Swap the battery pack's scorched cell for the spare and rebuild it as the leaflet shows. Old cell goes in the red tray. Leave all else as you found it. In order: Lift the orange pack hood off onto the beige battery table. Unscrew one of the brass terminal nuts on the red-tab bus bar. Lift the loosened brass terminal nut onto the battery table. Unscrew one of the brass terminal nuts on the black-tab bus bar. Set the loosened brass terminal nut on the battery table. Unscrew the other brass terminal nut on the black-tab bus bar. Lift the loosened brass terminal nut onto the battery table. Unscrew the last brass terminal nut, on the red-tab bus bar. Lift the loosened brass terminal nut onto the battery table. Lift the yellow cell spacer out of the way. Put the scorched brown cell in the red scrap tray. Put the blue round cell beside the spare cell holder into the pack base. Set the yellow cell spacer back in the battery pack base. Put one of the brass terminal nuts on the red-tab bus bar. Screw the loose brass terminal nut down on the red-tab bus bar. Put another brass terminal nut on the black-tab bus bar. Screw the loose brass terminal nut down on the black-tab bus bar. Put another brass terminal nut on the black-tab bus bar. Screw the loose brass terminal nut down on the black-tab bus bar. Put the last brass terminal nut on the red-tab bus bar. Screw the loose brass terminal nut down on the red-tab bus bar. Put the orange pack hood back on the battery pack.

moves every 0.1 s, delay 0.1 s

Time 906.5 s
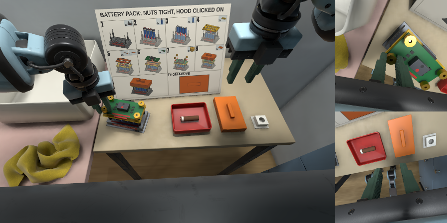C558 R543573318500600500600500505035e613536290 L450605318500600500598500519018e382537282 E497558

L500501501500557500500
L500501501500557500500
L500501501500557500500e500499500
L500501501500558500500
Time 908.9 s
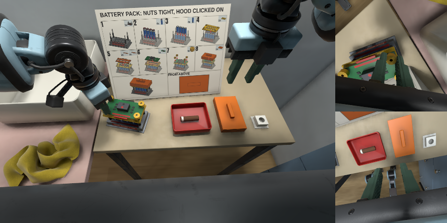C558 R543573318500600500600500505035e613537290 L450605318500600500425500566022e383536282 E497558

L500499500500442500500e500498500
L500500500500442499500
L500500500500442499500
L500500500500443500500e500500500
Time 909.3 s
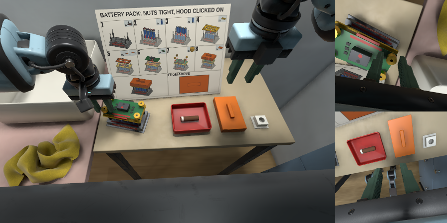C558 R543573318500600500600500505035e613537290 L450606318500600500401500486029e383537282 E497558

L500500500500443500500
L500500500500443499500
L499500500500443499500e500499500
L499499500500443500500
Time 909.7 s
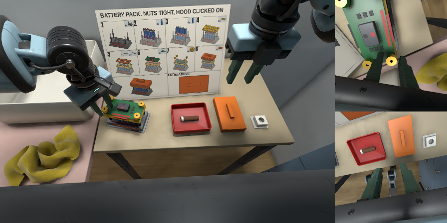C558 R543574318500600500600500505035e613537290 L450606318500600500447500415029e382538282 E497558

L500500500500442500500
L501500500500442500500e500499500
L500500500500443500500
L500500500501443500500
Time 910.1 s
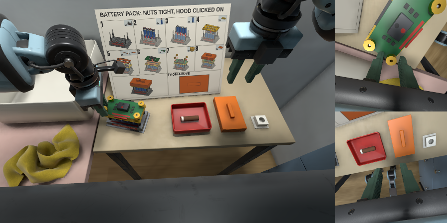C558 R543573318500600500600500505035e613536290 L450605318500600500530500405029e383537282 E497558

L500501500500443499500e500500500
L500500500500442499500
L500499500500443500500
L500500500500443500500
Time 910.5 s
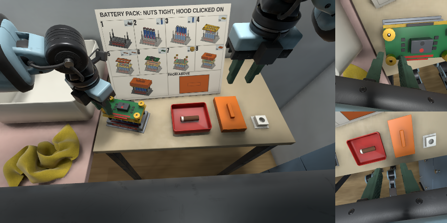C558 R543573318500600500600500505035e613536290 L450605318500600500592500461029e382537282 E497558

L500500500500443500500e500499500
L499500500500442500500
L500500500500442500500
L500501500500443499500e499500499
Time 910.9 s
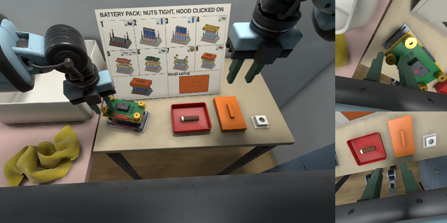C558 R543573318500600500600500505035e613536290 L450605318500600500590500544029e382537282 E497558

L500500500500443499500
L500500500500443500500
L500500500500447500484
L500500500500468500500e500498500
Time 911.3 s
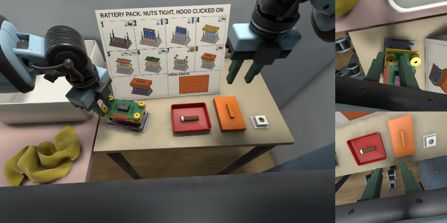C558 R543574318500600500600500505035e613537290 L450606318500600500525500597029e382538282 E497558

L500500500500494500500
L500500500500524500500
L500500500500546500500
L500500500500556501493e501498501
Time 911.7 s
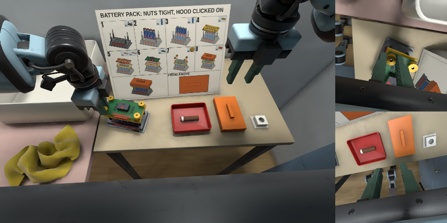C558 R543574318500600500600500505035e613537290 L450606318500600500512500599018e382538282 E497558

L500500500500557501504
L500500500500557500500
L500500500500557500500e499499499
L500500500500557500500
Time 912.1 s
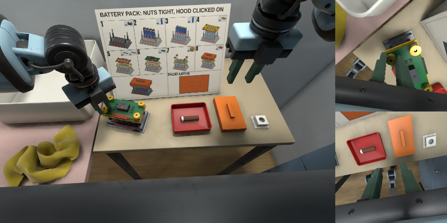C558 R543573318500600500600500505035e613536290 L450605318500600500582500557018e382537282 E497558

L500500500500557501500
L500500500500557501500e501499501
L500500500500557500500
L500500500500557500500
